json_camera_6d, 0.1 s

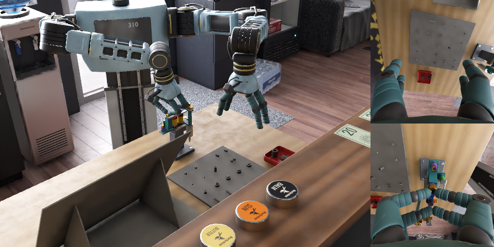R -42 -33 1413, 16 78 61, -75 -31 59, 4, tips 19 -9 108, 19 11 108, -19 7 108, -19 -6 108. L 163 -24 1210, 3 87 49, -79 -28 55, 112, tips 18 66 131, 19 -66 131, -19 -66 131, -19 66 131. Base. Camera 1639, -3 -87 -49
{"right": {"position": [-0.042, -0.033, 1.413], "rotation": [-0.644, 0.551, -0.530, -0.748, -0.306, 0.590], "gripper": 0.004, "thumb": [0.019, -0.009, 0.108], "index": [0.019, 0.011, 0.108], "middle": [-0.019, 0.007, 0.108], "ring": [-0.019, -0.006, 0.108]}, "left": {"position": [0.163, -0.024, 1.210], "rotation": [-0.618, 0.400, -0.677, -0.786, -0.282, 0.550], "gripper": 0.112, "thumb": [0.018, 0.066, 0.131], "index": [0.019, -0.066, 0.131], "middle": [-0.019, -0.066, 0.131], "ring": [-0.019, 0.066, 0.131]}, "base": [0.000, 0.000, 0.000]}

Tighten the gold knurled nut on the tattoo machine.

{"right": {"position": [-0.036, -0.027, 1.404], "rotation": [-0.956, 0.292, -0.039, -0.181, -0.476, 0.861], "gripper": 0.000, "thumb": [0.019, -0.007, 0.108], "index": [0.019, 0.010, 0.107], "middle": [-0.019, 0.005, 0.107], "ring": [-0.019, -0.005, 0.107]}, "left": {"position": [0.163, -0.023, 1.210], "rotation": [-0.619, 0.398, -0.677, -0.785, -0.283, 0.551], "gripper": 0.112, "thumb": [0.018, 0.066, 0.131], "index": [0.019, -0.066, 0.131], "middle": [-0.019, -0.066, 0.131], "ring": [-0.019, 0.066, 0.131]}, "base": [0.000, 0.000, 0.000]}
